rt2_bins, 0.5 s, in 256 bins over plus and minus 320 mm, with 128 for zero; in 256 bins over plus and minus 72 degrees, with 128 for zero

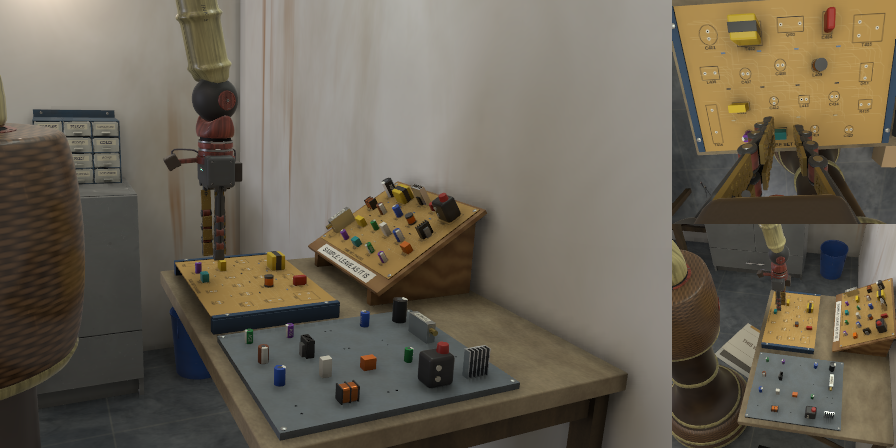R 467 6 87, 0 0 -100, -32 -95 0, 25. Camera -152 -984 412, 67 71 -23, 73 -68 4

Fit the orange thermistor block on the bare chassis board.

0 127 71 128 128 128 129 206
